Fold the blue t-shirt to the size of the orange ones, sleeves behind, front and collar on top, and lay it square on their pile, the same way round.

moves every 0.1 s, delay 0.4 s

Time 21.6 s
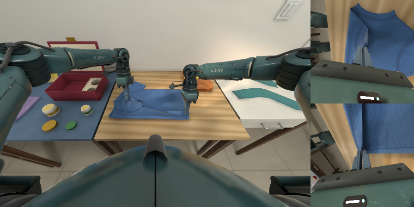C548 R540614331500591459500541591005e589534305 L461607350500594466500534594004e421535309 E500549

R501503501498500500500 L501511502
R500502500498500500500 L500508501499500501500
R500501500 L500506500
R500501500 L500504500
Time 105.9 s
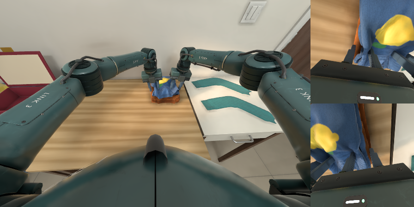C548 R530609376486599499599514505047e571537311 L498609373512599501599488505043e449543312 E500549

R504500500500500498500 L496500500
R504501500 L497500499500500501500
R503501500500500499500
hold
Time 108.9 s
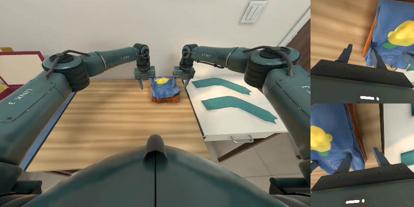C548 R535605376491600499599509505064e574534310 L487604373508600501600492505058e439539312 E500549

R502486497 L499487496
R501490497 L500491497
R500494498 L500495498
hold
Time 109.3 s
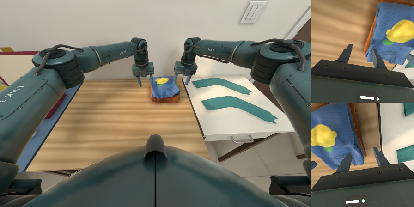C548 R536597375491600499599509505064e576530309 L486597372508600501600492505058e436535312 E500549

hold
hold
R501499498 L499499498500500500503
R502497496500499500505 L498497496500500501507
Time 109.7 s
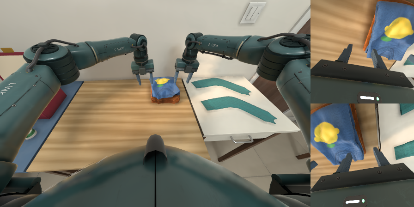C548 R536594374491600499599509505064e577528309 L486595371508600500600492505058e435534312 E500549

R504494493 L496494493500499501500
R505492488500498499512 L494492488500498501507
R507490483501497498500 L491489483500498501500
R508487480501497498519 L489486480500497501508
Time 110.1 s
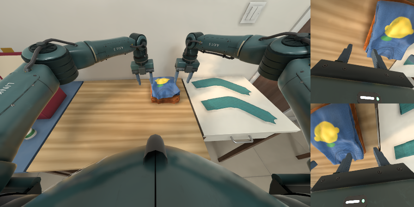C548 R537593373491600499599509506064e578528308 L485594369507600500600493505065e434533312 E500549

R510485479500497499500 L489484478499497501500
R510485478499497499509e518484487 L489484477499497502508
R510485477500497498500e517484487 L488485477499496502500e480486491
R509484477500496498508 L488485477499496502509
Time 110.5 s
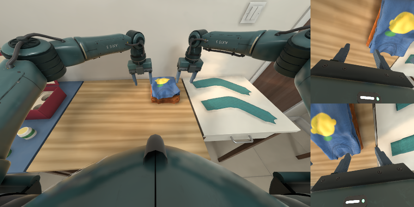C548 R540589366493600500599507509081e586523305 L482590363506600501599494509080e426529310 E500549

R509484477500496498500 L488484477500497502500
R510485478500497498506 L488484477500497502507
R510486478500497498500 L488485478499497501500
R509486479499497498504 L489486479499497501505
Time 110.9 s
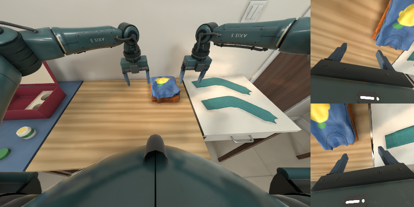C548 R544581356496600500599504514098e595516299 L477582353504600500599496515096e417522306 E500549

R508488482499497499500 L491488482499497502500
R505491486500498499500 L493490486
R504494491500498499500 L496494491499499501500
R502496495 L497496495500499500500
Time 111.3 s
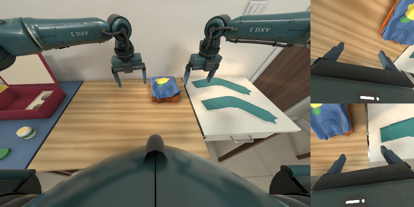C548 R549575347499600500598501519108e602512293 L472575343501600501598498519109e409518302 E500549

L499498498500499500500
hold
hold
L500501500
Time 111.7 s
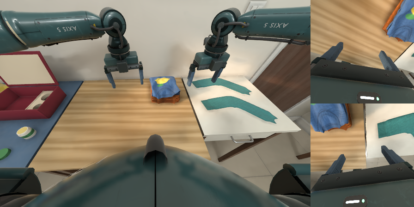C548 R550572342500600500598500522108e605510290 L469572339500600500598500521109e406516300 E500549

hold
hold
hold
hold
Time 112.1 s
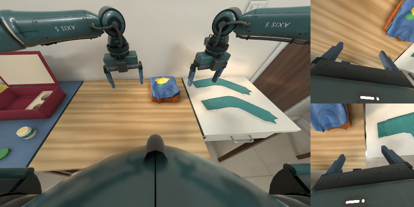C548 R550572342500600500598500522108e605510290 L469572338500600500598500522109e406516300 E500549

hold
hold
hold
hold
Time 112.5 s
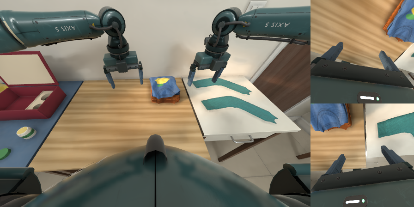C548 R550572342500600500598500522108e605510290 L469572338500600500598500522109e406516300 E500549

hold
hold
hold
hold
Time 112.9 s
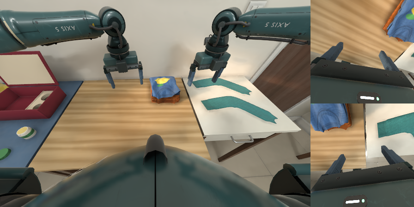C548 R550572342500600500598500522108e605510290 L469572338500600500598500522109e406516300 E500549

done
